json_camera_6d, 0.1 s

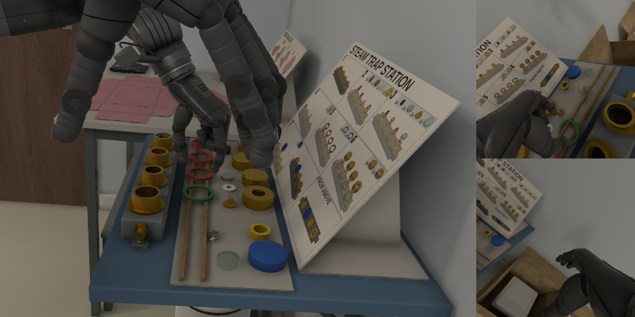R -48 -18 278, -11 91 41, 99 5 16, 96, tips 15 -12 123, 21 106 124, 4 106 125, -13 107 122, -28 104 102. L -65 3 723, -12 90 41, -92 -25 29, 27, tips 15 -18 124, 15 -76 126, 7 -43 73, -10 -41 65, -22 -40 59. Base. Camera 386, 11 -91 -41
{"right": {"position": [-0.048, -0.018, 0.278], "rotation": [-0.120, -0.422, 0.899, 0.986, 0.053, 0.156], "gripper": 0.096, "thumb": [0.015, -0.012, 0.123], "index": [0.021, 0.106, 0.124], "middle": [0.004, 0.106, 0.125], "ring": [-0.013, 0.107, 0.122], "little": [-0.028, 0.104, 0.102]}, "left": {"position": [-0.065, 0.003, 0.723], "rotation": [-0.370, 0.344, -0.863, -0.922, -0.255, 0.293], "gripper": 0.027, "thumb": [0.015, -0.018, 0.124], "index": [0.015, -0.076, 0.126], "middle": [0.007, -0.043, 0.073], "ring": [-0.010, -0.041, 0.065], "little": [-0.022, -0.040, 0.059]}, "base": [0.000, 0.000, 0.000]}

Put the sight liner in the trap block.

{"right": {"position": [-0.049, -0.018, 0.278], "rotation": [-0.120, -0.422, 0.899, 0.986, 0.052, 0.156], "gripper": 0.096, "thumb": [0.015, -0.012, 0.123], "index": [0.021, 0.106, 0.124], "middle": [0.004, 0.106, 0.125], "ring": [-0.013, 0.107, 0.122], "little": [-0.028, 0.104, 0.102]}, "left": {"position": [-0.024, 0.030, 0.695], "rotation": [-0.383, 0.341, -0.859, -0.917, -0.253, 0.309], "gripper": 0.027, "thumb": [0.015, -0.017, 0.124], "index": [0.015, -0.076, 0.125], "middle": [0.007, -0.043, 0.074], "ring": [-0.010, -0.040, 0.066], "little": [-0.021, -0.040, 0.059]}, "base": [0.000, 0.000, 0.000]}
